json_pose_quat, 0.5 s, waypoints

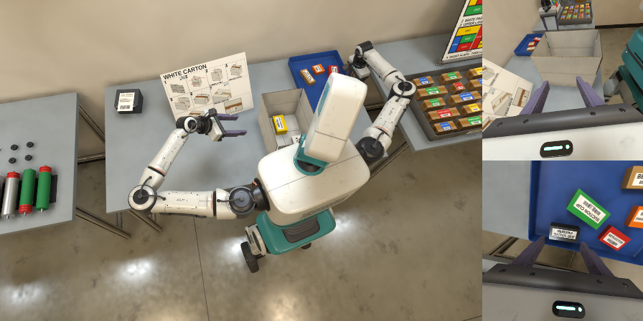R 499 -597 91, -2 -17 -98, 100 -8 0, 91. L 401 102 257, 5 -82 -58, -100 -6 0, 70. Base. Camera -183 350 1264, 39 -17 -91, -39 -92 1
{"right": {"position": [0.499, -0.597, 0.091], "rotation": [0.058, 0.733, 0.675, -0.066], "gripper": 0.091}, "left": {"position": [0.401, 0.102, 0.257], "rotation": [0.315, 0.648, -0.607, 0.335], "gripper": 0.070}, "base": [0.000, 0.000, 0.000]}

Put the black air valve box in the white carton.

{"right": {"position": [0.501, -0.596, 0.081], "rotation": [0.058, 0.733, 0.674, -0.066]}}
